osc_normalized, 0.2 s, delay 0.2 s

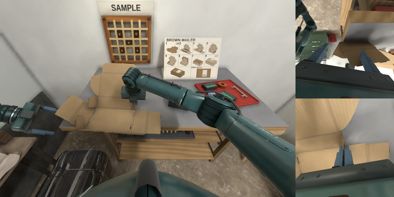R 560 69 919, 33 5 -94, -2 -100 -6, 2. L 434 426 914, 19 -77 -60, 96 1 29, 90. Base. Head 0 42. Camera 113 0 1350, 74 0 -67, 0 -100 0

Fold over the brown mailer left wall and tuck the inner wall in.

[-0.055, 0.015, -0.019, -0.039, -0.191, -0.038, 0.95, 0.000, 0.000, 0.000, 0.000, 0.000, 0.000, -0.64, 0.000, 0.000, 0.000, 0.000, 0.000]
